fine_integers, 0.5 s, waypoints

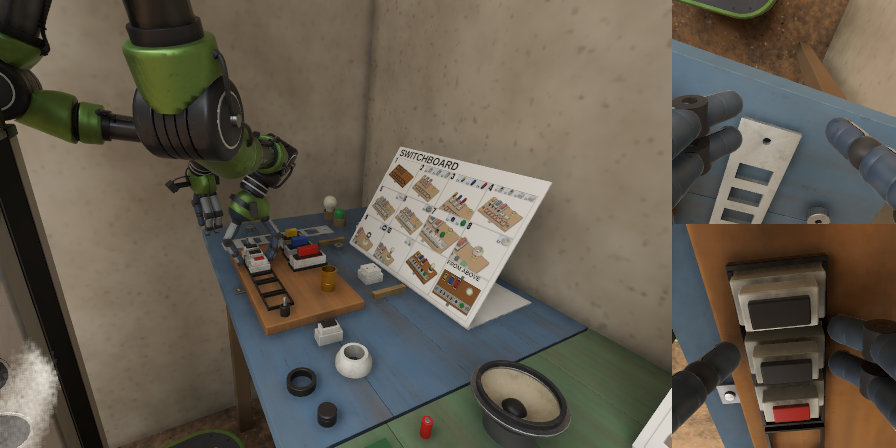R 294 104 863, 1 -12 -99, 100 -8 2, 50, tips 0 -34 145, 12 33 146, -12 34 146. L 227 274 892, 0 0 -100, -17 98 0, 48, tips 0 33 145, 12 -32 147, -12 -32 146. Base. Camera 73 -599 1226, 49 79 -36, 85 -52 3
29444,10408,86288,22419,20627,-1140,5038,0,-3406,14492,1152,3328,14619,-1151,3357,14611,22742,27432,89232,2741,-31283,-75,4813,0,3332,14547,1152,-3178,14677,-1151,-3205,14646,0,0,0

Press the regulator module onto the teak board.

30297,9011,91542,22260,20900,1763,5703,0,-3760,14515,1152,3649,14618,-1151,3679,14611,23906,27137,90165,4540,-31143,-26,4846,0,3359,14571,1151,-3202,14701,-1151,-3227,14682,14,-14,-1
